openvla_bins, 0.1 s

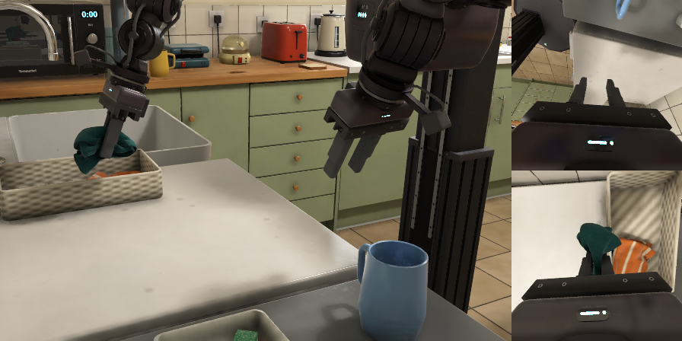R -274 -38 980, -35 93 13, -47 -30 83, 13. L 127 -8 767, -26 73 63, -83 16 -53, 37. Base. Camera 1258, 2 -95 -32

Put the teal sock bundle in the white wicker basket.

111 125 136 126 128 132 19 128 128 128 128 128 128 85 128 128 128
